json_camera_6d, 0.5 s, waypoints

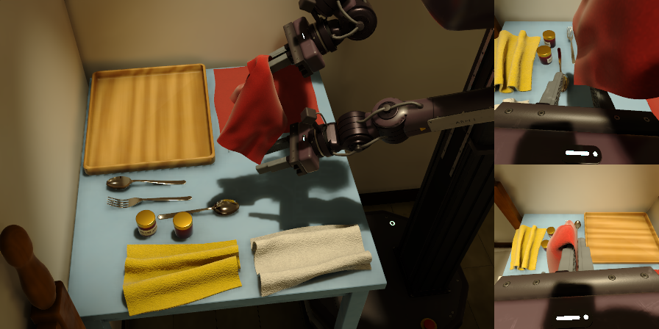R 27 -191 1107, -86 40 31, -16 -79 59, 4. L 34 -11 1198, -88 27 39, 6 -75 66, 41. Base. Camera 1039, 0 -66 -75
{"right": {"position": [0.027, -0.191, 1.107], "rotation": [-0.480, -0.457, -0.749, -0.161, -0.794, 0.587], "gripper": 0.004}, "left": {"position": [0.034, -0.011, 1.198], "rotation": [-0.469, -0.601, -0.647, 0.059, -0.752, 0.656], "gripper": 0.041}, "base": [0.000, 0.000, 0.000]}

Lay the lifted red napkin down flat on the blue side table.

{"right": {"position": [0.027, -0.191, 1.106], "rotation": [-0.480, -0.456, -0.749, -0.160, -0.794, 0.586], "gripper": 0.007}, "left": {"position": [0.034, -0.011, 1.197], "rotation": [-0.470, -0.601, -0.646, 0.058, -0.752, 0.656], "gripper": 0.023}, "base": [0.000, 0.000, 0.000]}
